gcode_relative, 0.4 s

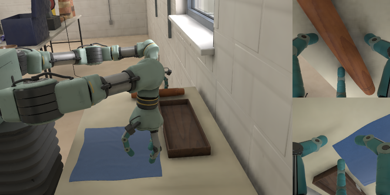R 583 -221 120, -11 -1 -99, -53 85 5, 59, tips 0 -38 146, 33 19 147, -32 19 147. L 634 491 26, 11 5 -99, 4 -100 -5, 95, tips 0 56 146, 48 -28 146, -48 -28 146. Base. Camera 621 -957 596, -3 92 -38, 100 1 -6

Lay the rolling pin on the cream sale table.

T1 G91 G1 X0.0 Y0.0 Z0.0 A0.0 B0.0 C0.0 S59.5
T2 G91 G1 X-0.5 Y-0.4 Z-0.3 A0.0 B0.0 C0.0 S62.0
T2 M100 (thumb) 0.0 -20.6 1.0
T2 M100 (index) -13.8 7.6 1.0
T2 M100 (middle) 13.8 8.1 1.0
